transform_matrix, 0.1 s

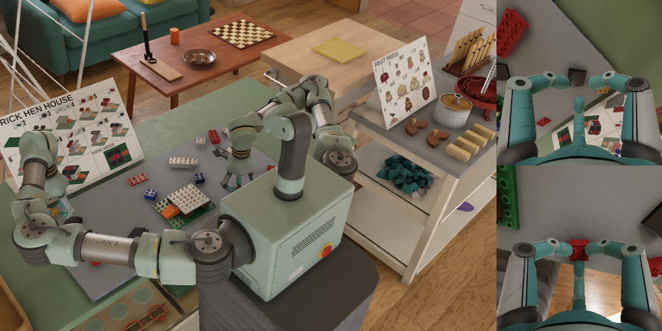R 363 -177 873, 0 0 -100, -21 -98 0, 23, tips 0 -20 132, 16 9 132, -17 9 132. L 564 340 951, 0 0 -100, 29 96 0, 32, tips 0 24 132, 21 -12 132, -21 -12 133. Base. Camera -456 632 1965, 53 -54 -65, -68 -73 6
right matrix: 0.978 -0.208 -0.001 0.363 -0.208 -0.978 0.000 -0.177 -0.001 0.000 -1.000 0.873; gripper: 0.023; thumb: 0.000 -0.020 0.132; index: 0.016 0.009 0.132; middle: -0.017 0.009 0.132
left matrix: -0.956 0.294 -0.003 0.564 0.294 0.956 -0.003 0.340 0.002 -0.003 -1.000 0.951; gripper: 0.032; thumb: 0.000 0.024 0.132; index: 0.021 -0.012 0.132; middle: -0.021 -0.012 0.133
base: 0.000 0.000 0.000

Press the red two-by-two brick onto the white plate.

right matrix: 0.976 -0.217 -0.002 0.364 -0.217 -0.976 0.000 -0.175 -0.002 0.000 -1.000 0.889; gripper: 0.008; thumb: 0.000 -0.013 0.128; index: 0.006 0.003 0.126; middle: -0.007 0.004 0.125
left matrix: -0.956 0.294 -0.003 0.563 0.294 0.956 -0.003 0.340 0.002 -0.003 -1.000 0.951; thumb: 0.000 0.025 0.132; index: 0.021 -0.012 0.133; middle: -0.021 -0.013 0.133
